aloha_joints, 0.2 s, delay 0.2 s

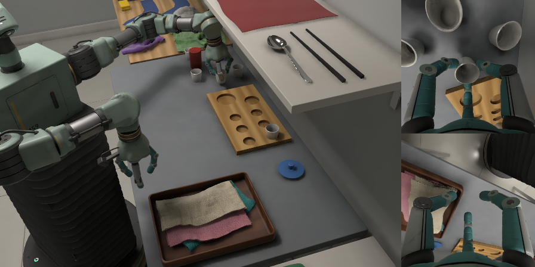R joints 105 4 -94 89 -109 105 90, 461 60 114, 0 0 -100, -76 64 0, 50, tips 0 -33 147, 29 16 146, -29 17 146. L joints 109 106 -98 94 -142 117 18, 255 701 54, 6 16 -99, 34 92 17, 39, tips 0 25 146, 25 -14 146, -24 -15 146. Torso joints 243. Base. Camera 1114 -369 899, -52 55 -65, 76 64 -6
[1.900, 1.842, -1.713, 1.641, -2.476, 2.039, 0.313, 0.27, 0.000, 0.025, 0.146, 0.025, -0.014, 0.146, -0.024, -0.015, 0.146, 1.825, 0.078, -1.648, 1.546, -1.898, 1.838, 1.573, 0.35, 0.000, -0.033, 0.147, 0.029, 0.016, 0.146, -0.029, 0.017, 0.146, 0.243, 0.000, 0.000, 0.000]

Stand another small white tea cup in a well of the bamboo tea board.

[1.907, 1.725, -1.669, 1.616, -2.486, 2.120, 0.272, 0.17, 0.000, 0.020, 0.144, 0.016, -0.010, 0.144, -0.016, -0.010, 0.144, 1.827, 0.078, -1.648, 1.543, -1.896, 1.840, 1.569, 0.36, 0.000, -0.033, 0.146, 0.028, 0.016, 0.146, -0.029, 0.017, 0.146, 0.242, 0.000, 0.000, 0.000]
